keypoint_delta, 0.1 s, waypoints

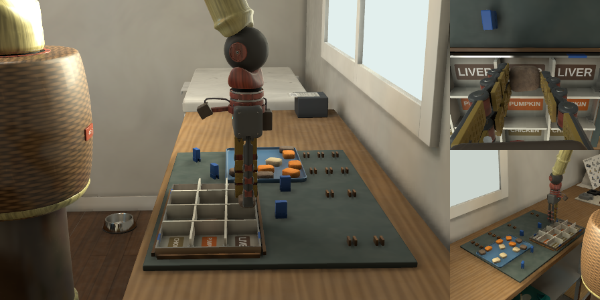R 36 398 1073, -1 100 1, 4 1 -100, 39. Camera 487, -1 28 96, 100 2 0

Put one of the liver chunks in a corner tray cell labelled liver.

R491504430500500496498499505
